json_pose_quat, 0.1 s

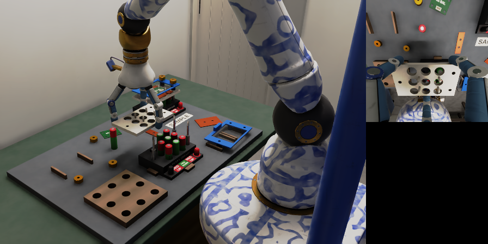R 475 17 148, -1 0 -100, -50 -86 0, 108, tips 0 -61 147, 51 28 147, -58 33 147. Base. Camera -161 666 630, 53 -70 -48, -79 -61 2
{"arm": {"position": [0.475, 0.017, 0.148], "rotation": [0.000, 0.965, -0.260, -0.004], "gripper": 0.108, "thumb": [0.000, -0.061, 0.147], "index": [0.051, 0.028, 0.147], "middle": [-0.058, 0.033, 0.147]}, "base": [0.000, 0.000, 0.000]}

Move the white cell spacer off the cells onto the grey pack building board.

{"arm": {"position": [0.517, 0.060, 0.130], "rotation": [-0.002, 0.965, -0.260, -0.003], "gripper": 0.093, "thumb": [0.000, -0.051, 0.147], "index": [0.036, 0.021, 0.147], "middle": [-0.036, 0.020, 0.147]}}
